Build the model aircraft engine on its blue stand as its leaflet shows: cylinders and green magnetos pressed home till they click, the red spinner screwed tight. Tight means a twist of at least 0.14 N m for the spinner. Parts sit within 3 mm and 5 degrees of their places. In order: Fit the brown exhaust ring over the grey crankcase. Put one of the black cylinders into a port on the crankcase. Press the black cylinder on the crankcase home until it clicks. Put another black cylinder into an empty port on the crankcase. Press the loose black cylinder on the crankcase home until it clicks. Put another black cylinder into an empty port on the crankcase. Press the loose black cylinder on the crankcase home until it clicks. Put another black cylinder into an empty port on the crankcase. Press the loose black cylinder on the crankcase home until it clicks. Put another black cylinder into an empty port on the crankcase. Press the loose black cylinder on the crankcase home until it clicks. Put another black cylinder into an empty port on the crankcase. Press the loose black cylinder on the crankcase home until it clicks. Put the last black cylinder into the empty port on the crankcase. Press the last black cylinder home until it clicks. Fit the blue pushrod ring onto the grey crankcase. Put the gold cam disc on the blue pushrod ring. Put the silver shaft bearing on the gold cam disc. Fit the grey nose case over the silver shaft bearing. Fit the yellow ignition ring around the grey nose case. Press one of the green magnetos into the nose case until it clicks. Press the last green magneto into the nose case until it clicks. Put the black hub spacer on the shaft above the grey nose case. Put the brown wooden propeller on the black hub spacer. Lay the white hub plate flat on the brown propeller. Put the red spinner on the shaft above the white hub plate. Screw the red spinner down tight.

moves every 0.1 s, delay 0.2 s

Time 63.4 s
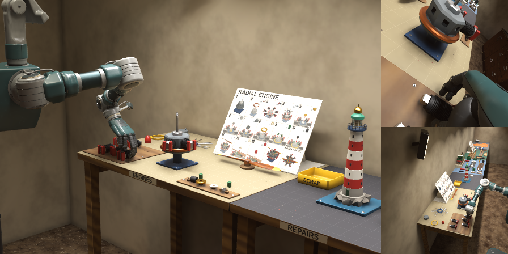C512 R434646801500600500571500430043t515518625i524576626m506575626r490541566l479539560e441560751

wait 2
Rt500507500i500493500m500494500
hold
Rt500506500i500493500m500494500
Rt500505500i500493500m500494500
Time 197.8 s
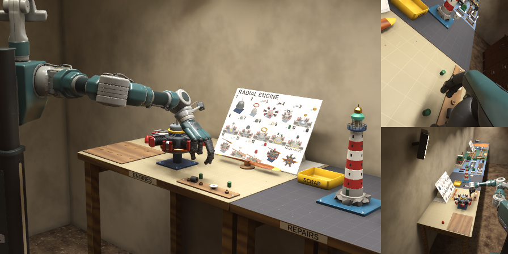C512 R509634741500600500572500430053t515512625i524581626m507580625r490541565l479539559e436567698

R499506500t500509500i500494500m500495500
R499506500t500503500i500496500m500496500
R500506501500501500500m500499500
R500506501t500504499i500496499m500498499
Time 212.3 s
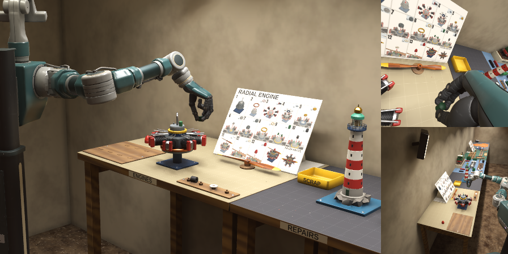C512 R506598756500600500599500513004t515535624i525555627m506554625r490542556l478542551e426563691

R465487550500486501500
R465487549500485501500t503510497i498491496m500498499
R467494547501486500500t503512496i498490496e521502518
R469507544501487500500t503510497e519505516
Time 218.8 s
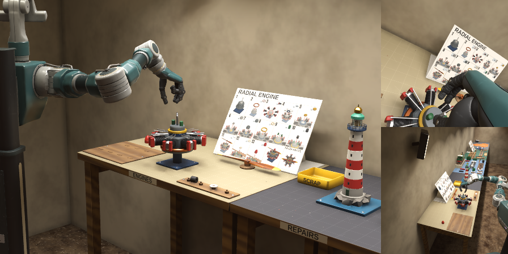C512 R479589792501600506586496550027t515525625i524567625m506568625r490540566l479539559e436562698

R499476500e500480500
R499474500e500480500
R499479501e500482499
R499481501e500482499
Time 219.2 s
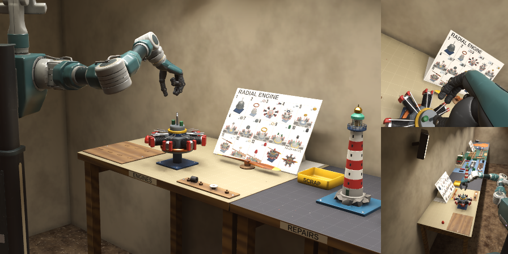C512 R479581792501600506586496550027t515525625i524567625m506568625r490540566l479539559e436555699

R499480501e500479500
R499479501e500479500
R499479501e500481499
R499479500e499480499
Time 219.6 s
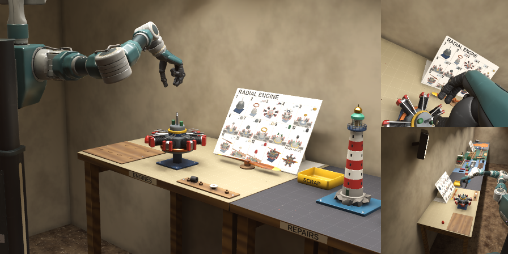C512 R479573792501600506586496550027t515525625i524567625m506568625r490540566l479539559e436546699

R499481500e499481499
R498481501e500481500
R498480501e500481500
R499481501e500481500
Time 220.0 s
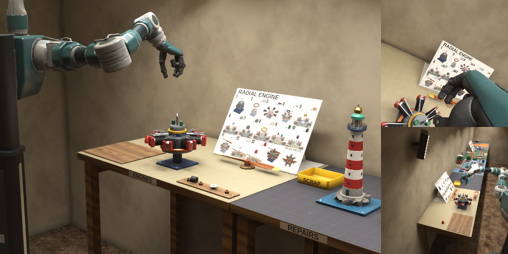C512 R479564792501600506587496550027t515525625i524567625m506568625r490540566l479539559e436538699

R499482500e499482499
R499482501e500482499
R499483501e499481498
R499488501e499484499
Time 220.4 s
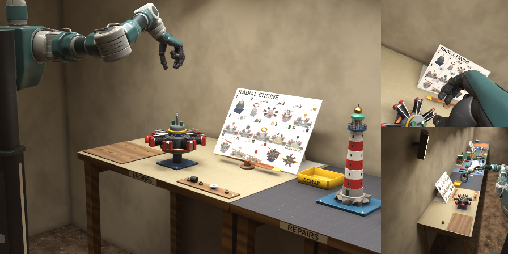C512 R479555792501600506586496550027t515525625i524567625m506568625r490540566l479539559e436529699

Re499492499
hold
hold
hold
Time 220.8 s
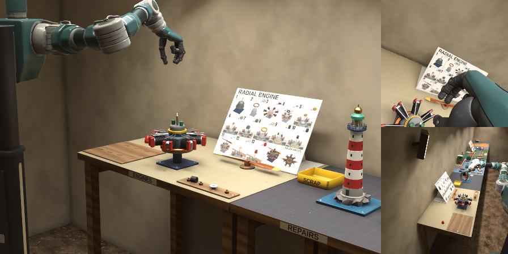C512 R479551792501600506586496550027t515525625i524567625m506568625r490540566l479539559e436523698

hold
B499498499
B497494497
B494487493
B491480489
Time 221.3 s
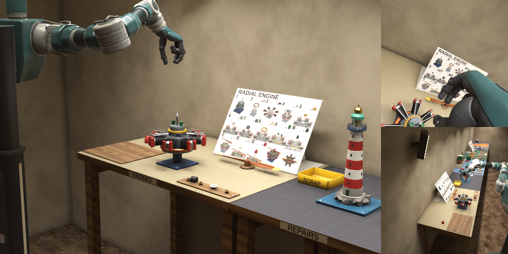C512 R480551792501600506587496550027t515525625i524567625m506568625r490540566l479539559e436523698

B488474485
B486468482
B483464480
B482460478
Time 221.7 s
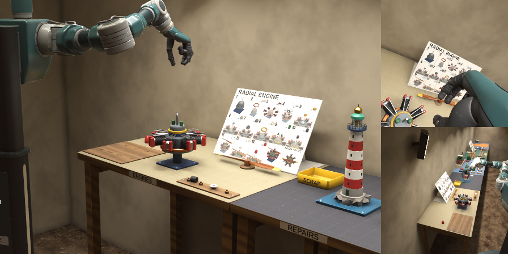C512 R487552783501600506588496547027t515525625i524567625m506568625r490540566l479539559e441523690

B480458476
B479456474
B479455474
B479455475
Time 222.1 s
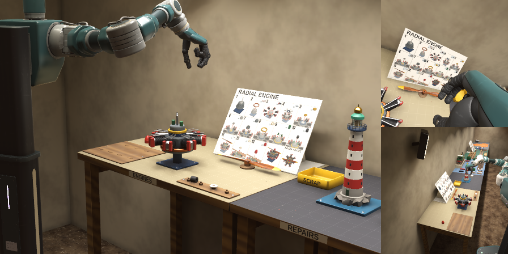C512 R505552757502600506591496541027t515525625i524567625m506568625r490540566l479539559e450523671

B480456476
B481459477
B483463478
B484467481
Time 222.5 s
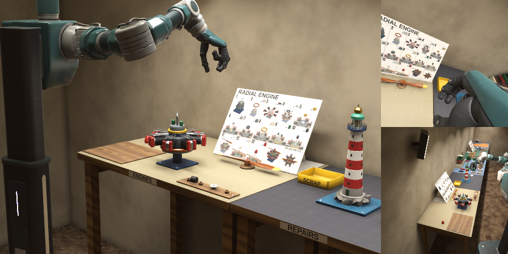C512 R518552734502600506594496535027t515525625i524567625m506568625r490540566l479539559e460523649

B487472484
B490477487
B493484491
B495490495
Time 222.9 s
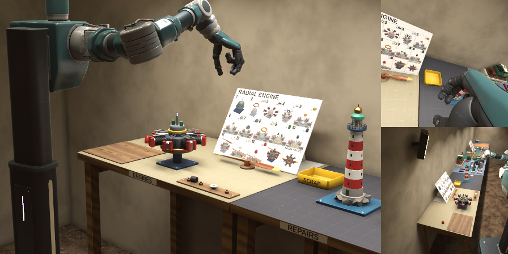C512 R529551713502600506596496529027t515525625i524567625m506568625r490540566l479539559e465523632

hold
hold
hold
hold
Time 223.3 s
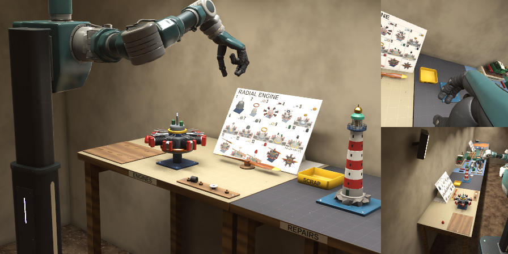C512 R532551706503600506596496527027t515525625i524567625m506568625r490540566l479539559e467523626

hold
hold
hold
hold
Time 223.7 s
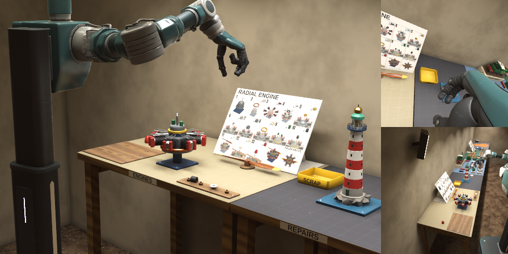C512 R532551706502600505596496527027t515525625i524567625m506568625r490540566l479539559e467523626

hold
Rt500498500i500504501m500498499
Rt500489502i498514503m499488492
Rt500476501i496527502m499479475
Rt501469499i494530498m500481461
